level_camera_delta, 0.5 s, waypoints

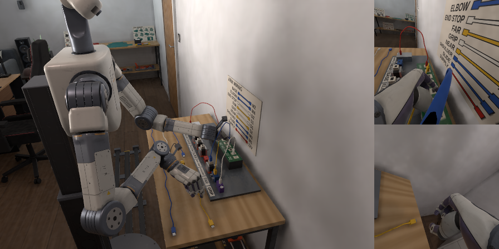R 12 699 711, 25 94 -23, 83 -33 -45, 12, tips 15 28 124, 15 66 125, 6 43 74, -10 40 66, -21 39 59. L 202 737 1165, 69 71 16, 22 0 -98, 5, tips 13 -32 124, 16 -59 125, 7 -45 62, -10 -43 55, -22 -42 50. Base. Camera 850, -2 48 88, 100 4 0

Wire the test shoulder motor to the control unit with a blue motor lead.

R500500500500500500499t500499500i500501499m500500500l499500499 L498508502497492507495t503488497i501511496m500500500r500500500l501501501 B500500500
